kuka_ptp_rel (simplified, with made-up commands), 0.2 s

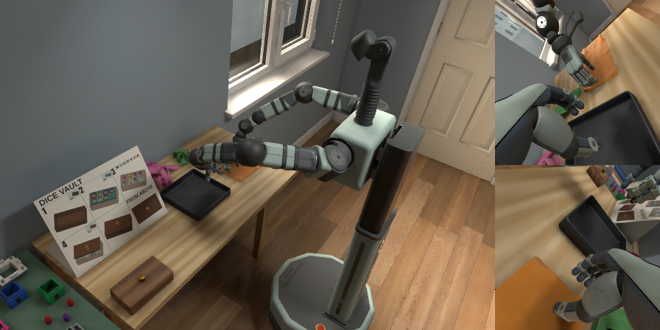R joints 97 -8 32 58 -3 -31 -73, 543 87 43, -2 -4 -100, 9 100 -4, 44, tips 13 11 105, 17 68 105, 4 67 106, -11 68 102. L joints 125 52 24 90 8 -39 -102, 517 286 142, 3 -8 -100, -37 93 -9, 44, tips 13 -11 104, 20 -68 105, 5 -68 105, -9 -34 55. Torso joints 734. Base. Camera -263 1276 1194, 41 -67 -62, -82 -57 8

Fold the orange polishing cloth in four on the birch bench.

R: PTP_REL {A1 -1.26, A2 -0.83, A3 -0.58, A4 -1.96, A5 -0.07, A6 -0.93, A7 -0.48}
L: PTP_REL {A1 0.15, A2 -0.23, A3 -0.26, A4 -0.40, A5 0.04, A6 -0.64, A7 -0.55}
L: GRIP(44.2)
